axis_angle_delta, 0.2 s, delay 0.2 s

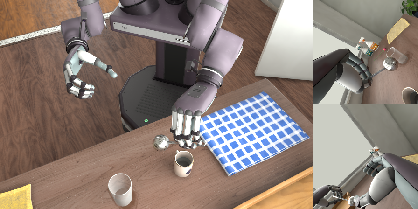R 626 -11 268, 32 94 -15, 94 -29 20, 71, tips 14 -1 140, 21 84 141, 4 85 140, -12 85 136, -27 88 120. L 697 249 211, 50 16 -85, -79 49 -37, 0, tips 16 -35 139, 20 -48 140, 4 -47 140, -12 -46 135, -27 -44 120. Camera 1062 298 807, -59 -21 -78, -33 94 0

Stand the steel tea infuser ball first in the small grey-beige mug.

right position: -0.4 -0.6 0.2; rotation: 0.15 0.04 0.99 0.2; gripper: 7.1; thumb: 0.0 0.0 0.0; index: 0.0 0.0 0.0; middle: 0.0 0.0 0.0; ring: 0.0 0.0 0.0; little: 0.0 0.0 0.0
left position: -0.7 0.6 -0.6; rotation: 0.99 0.06 -0.09 19.6; thumb: 0.1 -1.9 -0.6; index: 0.0 0.9 -0.5; middle: 0.0 0.5 -0.3; ring: 0.0 0.1 0.0; little: 0.0 0.0 0.0
